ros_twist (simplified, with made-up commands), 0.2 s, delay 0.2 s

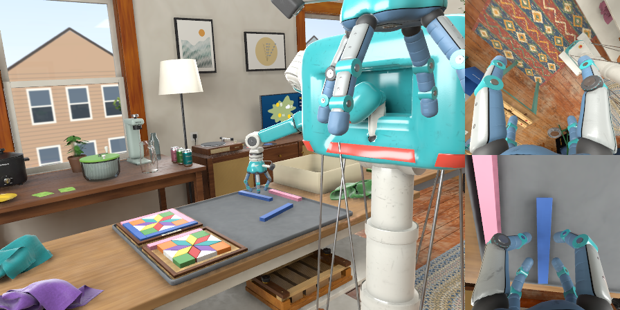R -161 -682 48, 0 0 -100, 79 -61 0, 49, tips 0 -31 123, 31 0 123, 0 31 123, -31 0 123. L 497 292 448, 0 1 -100, -1 -100 -1, 126, tips 0 73 123, 73 0 123, 0 -73 123, -73 0 123. Base. Camera 804 466 479, -58 -79 -18, -80 60 -7

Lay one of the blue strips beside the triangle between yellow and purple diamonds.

right_twist: {linear: {x: 0.002, y: -0.008, z: 0.000}, angular: {x: -0.02, y: 0.01, z: -0.03}}
right_gripper: {position: 0.049}
right_thumb: {thumb_x: 0.000, thumb_y: 0.000, thumb_z: 0.000}
right_index: {index_x: 0.000, index_y: 0.000, index_z: 0.000}
right_middle: {middle_x: 0.000, middle_y: 0.000, middle_z: 0.000}
right_ring: {ring_x: 0.000, ring_y: 0.000, ring_z: 0.000}
left_twist: {linear: {x: 0.000, y: 0.000, z: 0.000}, angular: {x: 0.00, y: 0.00, z: 0.00}}
left_gripper: {position: 0.126}
left_thumb: {thumb_x: 0.000, thumb_y: 0.000, thumb_z: 0.000}
left_index: {index_x: 0.000, index_y: 0.000, index_z: 0.000}
left_middle: {middle_x: 0.000, middle_y: 0.000, middle_z: 0.000}
left_ring: {ring_x: 0.000, ring_y: 0.000, ring_z: 0.000}
cmd_vel: {linear: {x: 0.000, y: 0.000}, angular: {z: 0.00}}
